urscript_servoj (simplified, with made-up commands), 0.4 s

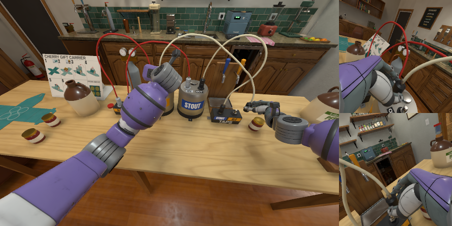R joints 102 78 -108 108 -9 -44 171, 578 -398 167, 76 35 -55, 48 -87 10, 21, tips 15 26 125, 23 62 125, 6 61 126, -10 43 56. L joints 72 3 -39 93 -26 -91 116, 676 52 289, 80 -25 -54, -35 -93 -9, 21, tips 15 -27 124, 24 -63 125, 6 -62 125, -10 -43 56. Torso joints 439. Base. Head 0 46. Camera 164 0 544, 70 0 -72, 0 -100 0
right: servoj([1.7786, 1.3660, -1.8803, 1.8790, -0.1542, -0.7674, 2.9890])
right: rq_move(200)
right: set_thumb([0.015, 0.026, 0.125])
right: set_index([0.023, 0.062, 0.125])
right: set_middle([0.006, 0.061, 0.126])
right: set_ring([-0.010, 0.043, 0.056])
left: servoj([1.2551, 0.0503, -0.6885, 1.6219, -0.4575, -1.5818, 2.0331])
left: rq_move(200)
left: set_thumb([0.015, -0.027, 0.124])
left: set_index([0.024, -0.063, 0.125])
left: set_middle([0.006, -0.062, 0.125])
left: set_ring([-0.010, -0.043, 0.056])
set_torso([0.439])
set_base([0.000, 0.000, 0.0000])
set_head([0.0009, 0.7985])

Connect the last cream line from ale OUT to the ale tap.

right: servoj([1.4551, 1.3659, -1.5173, 1.8413, -0.1815, -0.7444, 3.0070])
right: rq_move(238)
right: set_thumb([0.016, 0.045, 0.120])
right: set_index([0.023, 0.054, 0.123])
right: set_middle([0.006, 0.051, 0.122])
left: servoj([1.2822, -0.0084, -0.6952, 1.5239, -0.5027, -1.5491, 2.1307])
left: rq_move(239)
left: set_thumb([0.016, -0.044, 0.119])
left: set_index([0.023, -0.056, 0.123])
left: set_middle([0.006, -0.053, 0.121])
